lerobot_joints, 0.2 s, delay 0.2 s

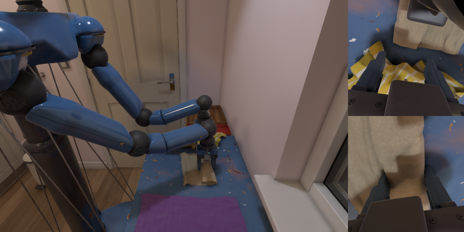R joints -29 40 49 0 -90 -65, 584 66 836, 0 0 -100, 100 8 0, 59. L joints -4 26 87 0 -112 -82, 578 185 907, 0 0 -100, -100 -8 0, 66. Torso joints 691. Base. Camera 494 -612 1504, -7 87 -48, 100 6 -5
{"right_j1.pos": -29.2, "right_j2.pos": 39.9, "right_j3.pos": 49.5, "right_j4.pos": -0.1, "right_j5.pos": -89.7, "right_j6.pos": -65.4, "right_grip.pos": 63, "left_j1.pos": -3.5, "left_j2.pos": 25.6, "left_j3.pos": 86.9, "left_j4.pos": -0.1, "left_j5.pos": -112.2, "left_j6.pos": -81.8, "left_grip.pos": 71, "t1.pos": 690.9, "forward.pos": 0.0, "left.pos": 0.0, "turn_left.pos": 0.0}

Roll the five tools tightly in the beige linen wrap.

{"right_j1.pos": -29.1, "right_j2.pos": 40.6, "right_j3.pos": 48.0, "right_j4.pos": -0.1, "right_j5.pos": -89.0, "right_j6.pos": -65.6, "right_grip.pos": 50, "left_j1.pos": -3.5, "left_j2.pos": 25.6, "left_j3.pos": 86.9, "left_j4.pos": -0.1, "left_j5.pos": -112.2, "left_j6.pos": -81.8, "left_grip.pos": 71, "t1.pos": 690.9, "forward.pos": 0.0, "left.pos": 0.0, "turn_left.pos": 0.0}
